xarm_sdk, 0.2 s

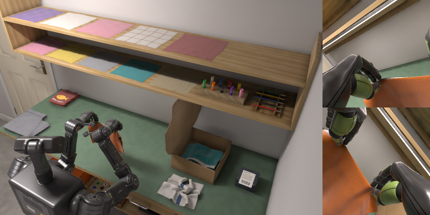R 543 39 327, 52 -1 -85, 80 37 48, 0, tips 17 45 122, 21 58 126, 4 53 124, -12 51 122, -28 53 109. L 541 187 332, 53 -1 -85, -79 -35 -49, 1, tips 13 -43 122, 21 -59 125, 4 -59 125, -13 -54 122, -28 -55 109. Base. Camera -414 -813 1384, 71 40 -58, 49 -87 0
right.set_servo_cartesian([543.3, 38.6, 326.8, 150.7, 11.8, 108.4])
right.set_gripper_position(0)
right.move_thumb(17.1, 44.5, 121.9)
right.move_index(20.9, 57.8, 126.1)
right.move_middle(4.2, 52.9, 123.7)
right.move_ring(-12.2, 51.4, 121.6)
right.move_little(-27.9, 52.9, 109.5)
left.set_servo_cartesian([540.8, 186.7, 331.6, -149.7, -11.5, -72.6])
left.set_gripper_position(11)
left.move_thumb(13.4, -42.8, 121.6)
left.move_index(20.6, -58.8, 125.0)
left.move_middle(4.0, -59.4, 125.1)
left.move_ring(-12.8, -53.9, 121.9)
left.move_little(-28.0, -55.5, 109.2)
base.move(0.0, 0.0, 0.0)

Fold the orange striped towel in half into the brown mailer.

right.set_servo_cartesian([543.2, 39.3, 326.8, 150.7, 11.9, 108.4])
right.move_thumb(17.3, 57.0, 116.8)
right.move_index(20.1, 45.3, 121.7)
right.move_middle(4.2, 50.9, 122.7)
right.move_ring(-12.2, 50.4, 121.6)
right.move_little(-27.8, 52.7, 109.5)
left.set_servo_cartesian([540.7, 188.0, 331.6, -149.7, -11.5, -72.6])
left.set_gripper_position(0)
left.move_thumb(17.5, -54.0, 117.0)
left.move_index(20.0, -48.5, 121.1)
left.move_middle(4.3, -54.0, 122.7)
left.move_little(-27.9, -55.4, 109.2)
base.move(1.5, -21.1, 1.7)
